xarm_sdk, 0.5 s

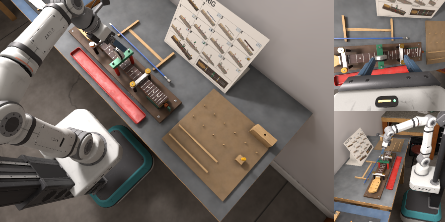R 445 136 226, 33 -23 -91, 0 -97 24, 82. Camera 251 -363 891, 20 23 -95, 72 -70 -2
arm.set_servo_cartesian([445.0, 135.6, 226.0, 165.2, -19.0, 4.8])
arm.set_gripper_position(637)

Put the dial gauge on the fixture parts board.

arm.set_servo_cartesian([445.6, 152.4, 190.1, 165.1, -19.4, 5.0])
